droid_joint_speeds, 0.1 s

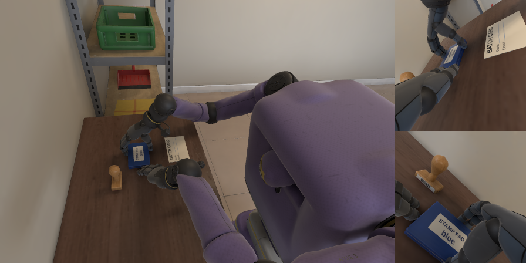R joints 48 33 -24 108 29 -94 30, 587 -269 18, -1 -1 -100, 100 -1 -1, 68, tips 16 0 106, 26 83 107, 7 83 107. L joints 95 5 -98 87 -121 52 -135, 523 -114 -9, 1 -1 -100, -67 74 -1, 25, tips 51 -88 63, 26 -129 85, 7 -129 85. Torso joints 253. Camera 563 302 607, -23 -71 -66, -97 23 9

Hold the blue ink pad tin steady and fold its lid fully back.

[0.00, 0.00, 0.00, 0.00, 0.00, 0.00, 0.00, 0.36, 0.015, -0.007, -0.009, 0.000, 0.000, 0.000, 0.000, 0.000, 0.000, 0.00, 0.00, 0.00, 0.00, 0.00, 0.00, 0.00, 0.70, 0.000, 0.000, 0.000, 0.000, 0.000, 0.000, 0.000, 0.000, 0.000, 0.000]
